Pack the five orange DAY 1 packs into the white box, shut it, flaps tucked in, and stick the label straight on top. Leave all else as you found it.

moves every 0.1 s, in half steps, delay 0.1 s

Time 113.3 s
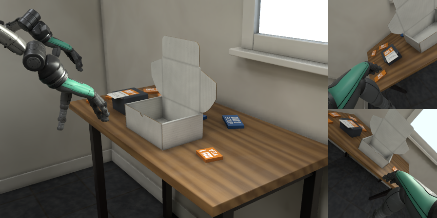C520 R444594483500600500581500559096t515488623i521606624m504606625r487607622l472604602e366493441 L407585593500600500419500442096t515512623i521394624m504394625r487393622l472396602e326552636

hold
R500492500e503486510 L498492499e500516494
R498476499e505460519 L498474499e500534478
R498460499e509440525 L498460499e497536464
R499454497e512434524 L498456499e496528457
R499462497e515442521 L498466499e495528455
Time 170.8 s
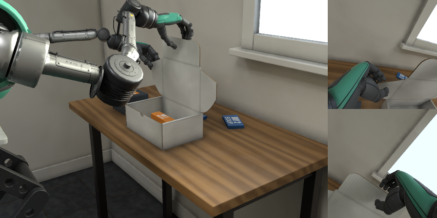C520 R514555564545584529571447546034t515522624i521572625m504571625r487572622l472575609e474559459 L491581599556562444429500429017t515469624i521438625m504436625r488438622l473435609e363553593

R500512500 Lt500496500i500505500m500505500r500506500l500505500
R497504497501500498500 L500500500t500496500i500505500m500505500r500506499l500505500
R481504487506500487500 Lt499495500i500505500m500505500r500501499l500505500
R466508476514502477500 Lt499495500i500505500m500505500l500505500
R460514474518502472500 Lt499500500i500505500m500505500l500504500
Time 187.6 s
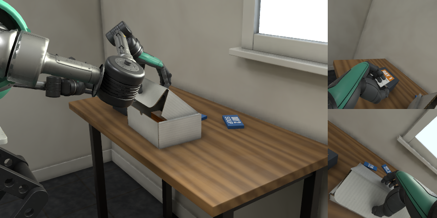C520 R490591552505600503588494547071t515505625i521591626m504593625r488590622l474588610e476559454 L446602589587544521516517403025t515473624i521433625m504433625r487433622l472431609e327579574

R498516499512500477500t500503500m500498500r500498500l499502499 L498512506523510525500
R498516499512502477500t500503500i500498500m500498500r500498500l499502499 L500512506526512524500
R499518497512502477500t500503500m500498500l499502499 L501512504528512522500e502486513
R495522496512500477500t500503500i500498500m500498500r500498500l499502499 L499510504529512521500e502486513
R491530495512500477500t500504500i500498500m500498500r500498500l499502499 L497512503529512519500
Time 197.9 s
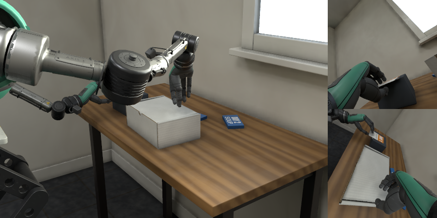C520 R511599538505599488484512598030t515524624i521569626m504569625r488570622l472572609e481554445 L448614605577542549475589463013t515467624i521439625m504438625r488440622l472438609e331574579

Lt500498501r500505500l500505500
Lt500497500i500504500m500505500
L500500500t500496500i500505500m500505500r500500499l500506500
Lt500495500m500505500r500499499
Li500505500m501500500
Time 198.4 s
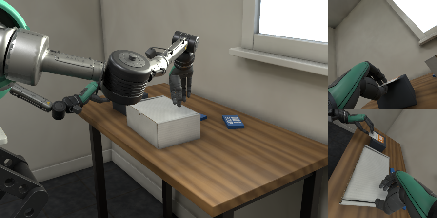C520 R511599538505599488484512598030t515524624i521569626m504569625r488570622l472572609e481554445 L448614605577542549475590463004t515463624i521445625m504444626r487442622l472445609e332575579

Lt500498500i500504500m500500499
Lt500497499i500502499m500503499l500502500
Lt501493497i499503498m500504499r500501500
Lt501490496i499505497m500505498
hold
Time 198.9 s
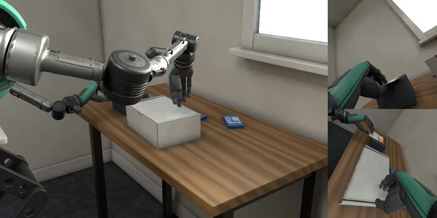C520 R511599538505599488484512598030t515524624i521569626m504569625r488570622l472572609e481554445 L448614605577542549475590463000t515461624i521447625m504443626r487442622l472448609e332575579

Lm500505498r500502499
Lt501492497
hold
L500500500
L500488500
L500472500
L500460500
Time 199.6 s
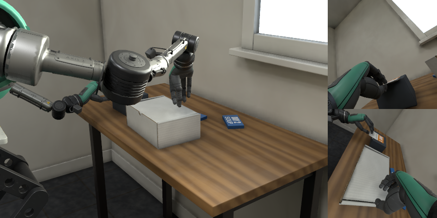C520 R511599538505599488484512598030t515524624i521569626m504569625r488570622l472572609e481554445 L448613605577542549475590463000t515460623i521448625m504444625r487443621l472448610e331574579

L498452499t501494498i500503499
L498434499t500496499m500502499r500499500e486462521
L500420500t500497499
L502420501m500501500
L500432500
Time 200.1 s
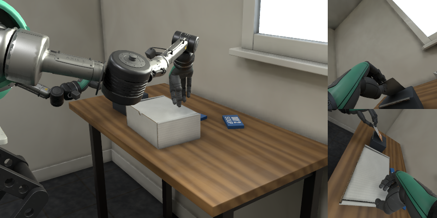C520 R511599538505599488484512598030t515524624i521569626m504569625r488570622l472572609e481554445 L448598605577542549474589463000t515459623i521447625m504446625r487443621l472449609e328566584

L500458500
hold
L500498500
hold
L501500496
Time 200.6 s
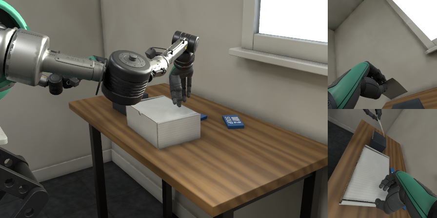C520 R511599538505599488484512598030t515524624i521569626m504569625r488570622l472572609e481554445 L448589605577542549474589463000t515459623i521448625m504446625r487443621l472449609e326561585

L514498479502500501500
L530494457502502501500
L546490435502504501500
L555488422502504501500
L559490415502504501500e553554480
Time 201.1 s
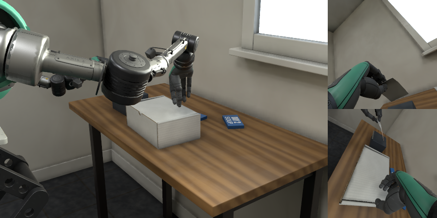C520 R511599538505599488484512598030t515524624i521569626m504569625r488570622l472572609e481554445 L453588597577542548474590464000t515459623i521448625m504446625r487443621l472449609e330567584

L560492413502504501500e560552479
L560492413504504501500
L560494413503504503500
L560496413502506501500
L560498413502506501500e568540462
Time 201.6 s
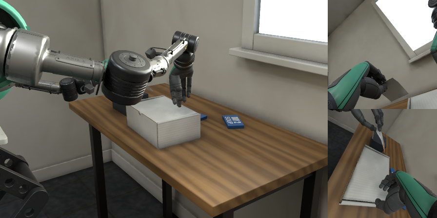C520 R511599538505599488484512598030t515524624i521569626m504569625r488570622l472572609e481554445 L469586574578542547471590468000t515459623i521448625m504446625r487443621l472449609e346582577

L558502412e571534461
L557502416501504503500
L548504428501504503500
L538508445502504501500
L522520472m500502499
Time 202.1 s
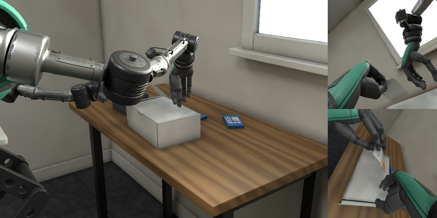C520 R512599538505599488484512598030t515524624i521569626m504569625r488570622l472572609e481554445 L484586552579542545469590470000t515459623i521448625m504446625r487443621l472449609e363591565

L513534494500502500500
L505544504499502502500
L501544503498502506500t499497499
L498542499495502509500
L496542499492500512500e496500501
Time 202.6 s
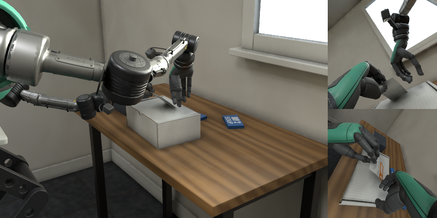C520 R511599538505599488484512598030t515524624i521569626m504569625r488570622l472572609e481554445 L488595549579543543467590471000t515459623i521448625m504446625r487443621l472449609e366593561

L494540498488502517500
L492536497489502519500
L494522498494502513500
L498508499496500505500
hold
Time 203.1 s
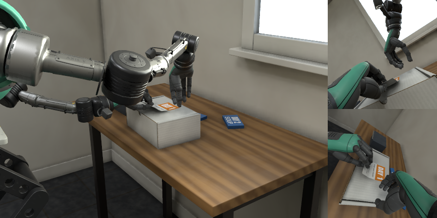C520 R511599538505599488484512598030t515524624i521569626m504569625r488570622l472572609e481554445 L486605548573556538456582464000t515460623i521448625m504446625r487443621l472449609e365593561

hold
R494502517
R487506538498500499500
R480510557
R480514563
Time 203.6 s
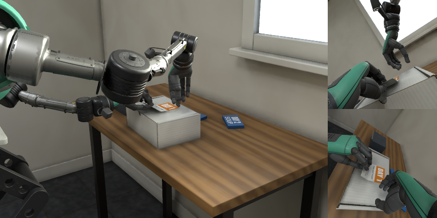C520 R510600541505599488484513598030t515524624i521569626m504569625r488570622l472572609e480554448 L486605548573557538455582464000t515460623i521448625m504446625r487443621l472449609e365593561

R480518557
R484522547
R490528528
R496530511
R500520500
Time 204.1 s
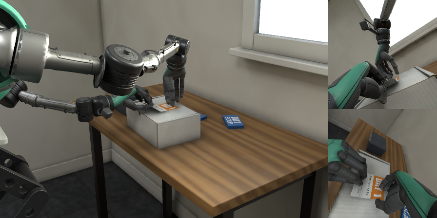C520 R506605554505599487484513598030t515524624i521569626m504569625r488570622l472572609e475554462 L486605548573557538455582464000t515460623i521448625m504446625r487443621l472449609e365593561

R501512496
Ri500503500
hold
hold
R499506496i500504501m499502500 Lt500497499
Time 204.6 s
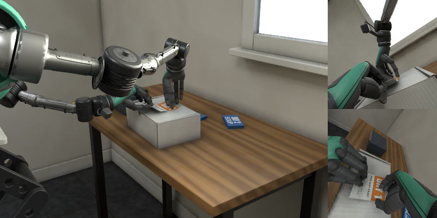C520 R506607555506599489484512598028t515524624i521567625m504568625r488570622l472572609e474555462 L486605548573557538455582464000t515460623i521448625m504446625r487443621l472449609e365593561

R494494492 L502498501t500499500i500501500m500501500
R486480487m499502501 L503496503t500501500i500499500m500499500l500499500
R469484479m500500501 L503494503i500498500m500498500r500498500l500498500
R454498473i500499500e515510450 L501492503t500502500i500497500m500497500r500497500l500497500
R463520479m501499500 L502492501t500503500i500497500m500497500r500496500l500497500
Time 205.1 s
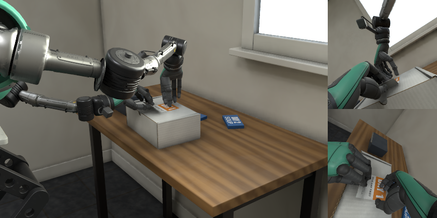C520 R503605552506599488484513598031t515524624i521571626m503571626r488570622l472572609e476556457 L487605549573557538455582464000t515461624i521447625m504445625r487443621l472448609e365593562

R482530490 Lt500506500i500493500m500493500r500494500l500494500
R496524499i500499500 L498498499t500507500i500493500r500496501l500490500
L496498499t500506500i500494501r500499501
R499518496i501502501 Lt501504500l500494500
Ri501503501 L497498497r500501500
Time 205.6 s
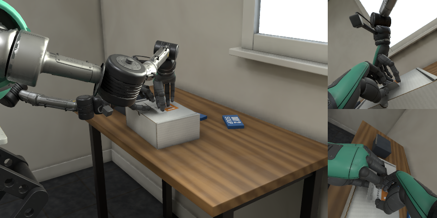C520 R498607550506599489484512598028t515524624i520567625m504568625r488570622l472572609e477558453 L487604549573557538455582464017t515471624i521439625m504438625r487436622l472438609e365593562

hold
Ri501504501m499503500
Rm499503501 L497498497t501498500
Ri501505502
Rm500503501 L497498497t501497500
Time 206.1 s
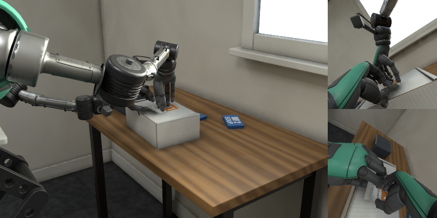C520 R498607550506599489484511598028t515524624i521567624m504569625r488570622l472572609e477558452 L486604549573557538455582464020t515473625i521438626m504437625r487437622l472436609e365593562

Ri501506502 L497498497t501497500
L497498497t501496499
Ri502507501m500502501 L496498499
L496498499t501496499
L497498497t500498500
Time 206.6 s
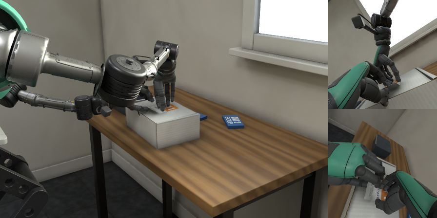C520 R498607550505599490484511598029t515524624i521567625m504570625r488570622l472572609e477558452 L486604548573557538455582464018t515471625i521438626m504437625r487437622l472436609e364593562

Ri501507502 L498502499
Ri501507502 L500502500
L500500500
L498500499
Ri500508501 L494500498
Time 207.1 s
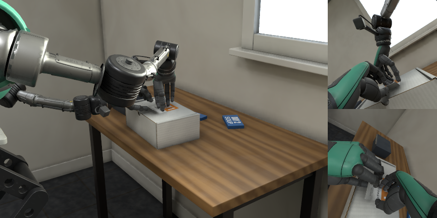C520 R498607550506599490484511598030t515524624i522568625m504570625r488570622l472572609e477558452 L485603548573557538455582464016t515469625i521438626m504437625r487437622l472436609e364593562

L491502497
Rm501501501 L487502494
L484502492
Ri500508502m501501501 L484500492
Rm500501501 L486500491
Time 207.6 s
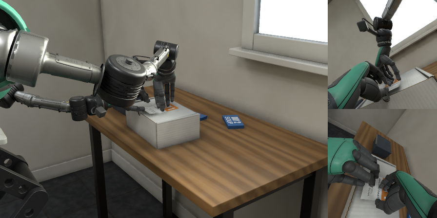C520 R498607550506599490484511598030t515524624i521568625m504570625r488570622l472572609e477558452 L482603546573557538455582464016t515469625i521438626m504437625r487437622l472436609e361594561

Ri500509502 L491500495
Rm500501501
hold
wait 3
L503502503
Ri501510501
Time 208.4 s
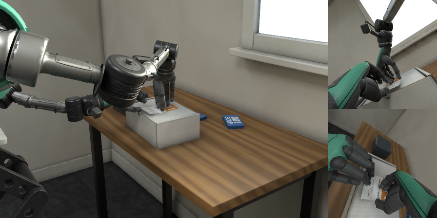C520 R498607550506599490484511598030t515524624i521568625m504570626r488570622l472572609e477558452 L479603545573557538455582464016t515469625i521438626m504437625r487437622l472436609e360594561

L503502503
hold
hold
R496500494i501510502m499500501 L481494500
R489482490 L460486501t500502500i500497500m500498500r500497500l500497500e470492519
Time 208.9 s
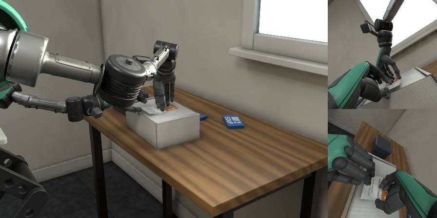C520 R498607550506599489484511598030t515524624i521569625m504570625r488570622l472572609e477558452 L479603545573557538455582464016t515469625i521438626m504437625r487437622l472436609e360594561

R466482482498500499500 L444476521t500508500i500492500m500492500r500492500l500491500e452480534
R450492474i500497499m500500499 L435470541t500513500i500486500m500487500r500487500l500489500e439468542
R458514475i499492498 L432470555t500515500i500485500m501485500r500486500l500487500e430458548
R477528486 L437472559i500490500r500490500l501490500e432452548
R493524495i499495500 L449476554e444454540
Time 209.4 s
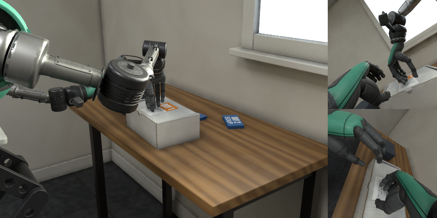C520 R489607545506599488484512598032t515524624i521573626m504570625r488570622l472572609e479559445 L464597554573557538455582464044t515482625i521423626m504423625r487423622l472422610e346588570

Ri500498500 L462482542m500499500e458460530
L479490523
hold
hold
hold
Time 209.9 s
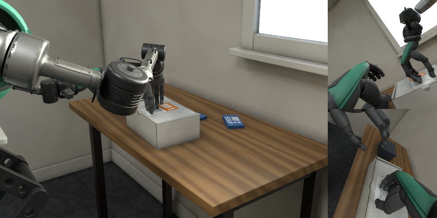C520 R488608545506599489484512598030t515524624i521569625m504570625r488570622l472572609e478560445 L457593561573557538455582463050t515486625i521421626m504421625r487420622l473418610e337579577

Ri501500501m500499500
R501506496
R501490496
R505470493t500497500i501503500m500504500r500503500l500504500 L500500500
R520450479t500491500i500509500m500510500r500509500l500509500
R535444461t500491500m500510500r500509500l500509500
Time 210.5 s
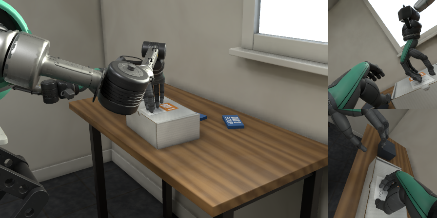C520 R489605544506599488484512598031t515524624i522570626m504569625r488571622l472572609e479559444 L457594561573557538455582463050t515486625i521421626m504421625r487420622l473418610e337580577

R547442449i499507500
R551446444
R544454452
R534464463
R518480479
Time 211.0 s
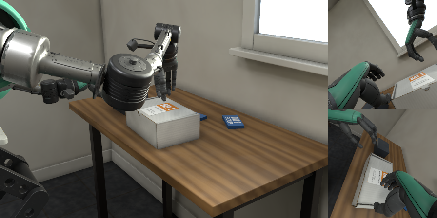C520 R500591532506599488484512598049t515515624i521579626m504579625r488579622l472581609e482554435 L457593561573557538455582463050t515486625i521421626m504421625r487420622l473418610e337580577

hold
R500500500
hold
hold
hold
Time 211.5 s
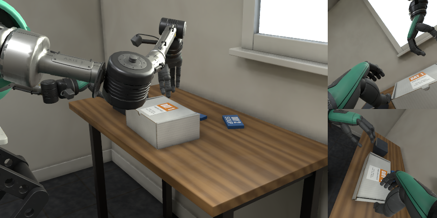C520 R502588529506599488484513598050t515515624i521580626m504579625r488579622l472581609e482553433 L457594561573557538455582463050t515486625i521421626m504421625r487420622l473418610e337580577

L498500499
hold
L498500499
hold
hold
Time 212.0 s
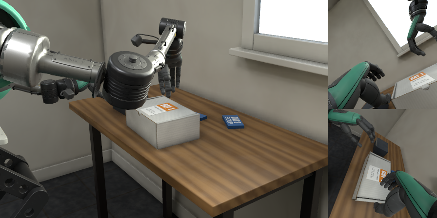C520 R502589529506599488484513598050t515515624i521580626m504579625r488579622l472581609e482552434 L457594561573557538455582463050t515486625i521421626m504421625r487420622l473418610e337580577

hold
hold
hold
hold
hold
